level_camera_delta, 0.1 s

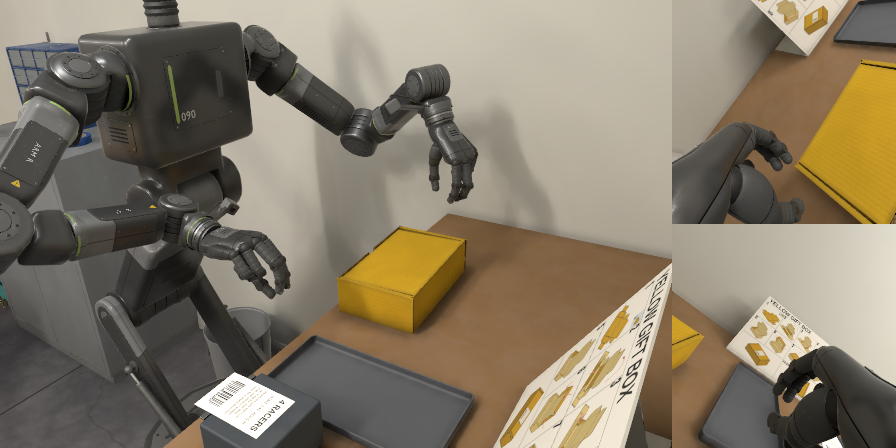R -125 461 772, 51 79 -35, 65 -62 -44, 18, tips 15 30 125, 24 63 125, 6 63 126, -10 40 66, -22 39 59. L 203 414 1048, -7 99 11, -53 -14 84, 40, tips 15 -20 124, 24 -74 125, 6 -74 125, -10 -40 66, -22 -39 60. Base. Camera 1390, -2 41 91, 100 5 0

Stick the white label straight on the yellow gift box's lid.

R456498457488501482501t500500500i500500500m500500500r501500500l501500499 L500500500500500500501t500500500i501500500m500500500r500500500l500499500 B500500500
